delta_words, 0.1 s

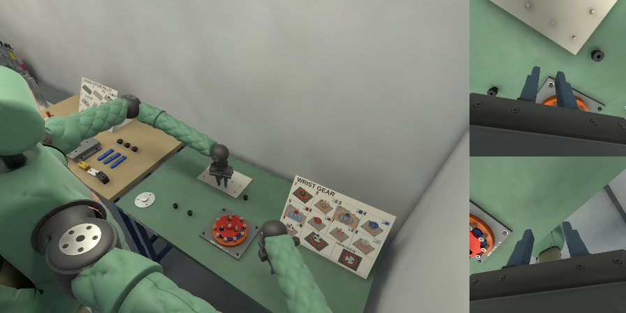R 103 976 483, 0 100 0, 41 0 -91, 48. L -93 1039 946, 0 100 0, 96 0 -28, 26. Base. Camera 1159, -2 67 74, 100 3 0

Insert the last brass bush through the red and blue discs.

R right 0 tipaway 0 L left 13 away 53 cw 5 B500500500
